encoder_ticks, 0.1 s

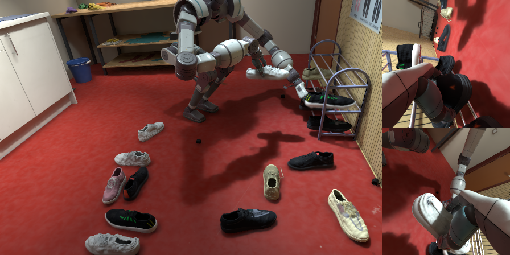R joints 104 51 -77 132 70 -51 -44, 590 -1 471, 38 15 -91, -38 93 0, 68, tips 22 14 153, 30 103 155, 6 103 155. L joints 65 50 -53 86 3 -15 -3, 803 347 141, 58 33 -74, -51 86 -1, 64, tips 21 -15 153, 30 -100 155, 6 -98 154. Torso joints 49. Base. Camera 1422 -1527 1109, -62 60 -51, 74 67 -11
3226,2624,1176,3551,2845,1467,1550,68,22,14,153,30,103,155,6,103,155,2785,2613,1446,3029,2081,1881,2014,64,21,-15,153,30,-100,155,6,-98,154,49,0,0,2048

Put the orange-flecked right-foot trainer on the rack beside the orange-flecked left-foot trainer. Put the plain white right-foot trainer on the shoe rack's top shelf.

3226,2625,1177,3552,2845,1468,1549,54,22,39,150,30,87,154,6,94,153,2821,2601,1414,2973,2106,1914,2005,50,21,-35,151,29,-87,154,6,-91,153,49,0,0,2048
